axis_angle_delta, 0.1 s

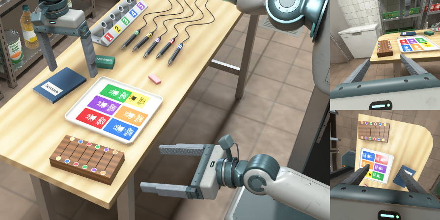R 386 -706 1029, 0 16 -99, 8 -98 -16, 114. L 507 -396 926, 10 -93 -34, -99 -10 0, 114. Camera 1133 -100 1789, -66 -29 -69, -44 90 4

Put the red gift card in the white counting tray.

right position: 0.0 0.0 0.0
left position: 0.1 0.1 0.0; rotation: 0.03 0.37 -0.93 0.1
